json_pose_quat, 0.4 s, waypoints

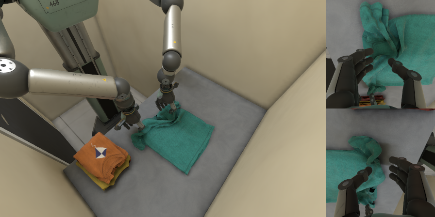R 501 -80 71, 2 2 -100, -98 -21 -3, 40, tips 0 -30 145, 23 28 147, 0 28 147, -23 28 146. L 553 108 83, 4 -2 -100, 100 0 4, 34, tips 0 27 145, 23 -25 146, 0 -25 146, -23 -25 147. Base. Camera 877 -256 785, -40 41 -82, 74 68 -2
{"right": {"position": [0.501, -0.080, 0.071], "rotation": [0.015, -0.777, 0.629, -0.003], "gripper": 0.040, "thumb": [0.000, -0.030, 0.145], "index": [0.023, 0.028, 0.147], "middle": [0.000, 0.028, 0.147], "ring": [-0.023, 0.028, 0.146]}, "left": {"position": [0.553, 0.108, 0.083], "rotation": [0.021, 0.707, 0.707, 0.007], "gripper": 0.034, "thumb": [0.000, 0.027, 0.145], "index": [0.023, -0.025, 0.146], "middle": [0.000, -0.025, 0.146], "ring": [-0.023, -0.025, 0.147]}, "base": [0.000, 0.000, 0.000]}

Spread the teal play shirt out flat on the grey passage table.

{"right": {"rotation": [0.015, -0.782, 0.623, -0.003], "gripper": 0.039, "ring": [-0.023, 0.028, 0.147]}, "left": {"position": [0.533, 0.106, 0.086], "rotation": [0.017, 0.712, 0.702, 0.003], "gripper": 0.035, "thumb": [0.000, 0.028, 0.145]}}
